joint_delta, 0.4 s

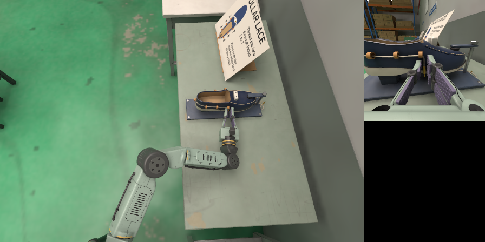R joints -26 105 125 84 -20 -85 58, 986 67 93, 79 61 -3, 61 -79 0, 13. Torso joints 607. Base. Camera 532 -35 1024, 27 24 -93, 67 -74 0

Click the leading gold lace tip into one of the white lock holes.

R500499501498501502500500
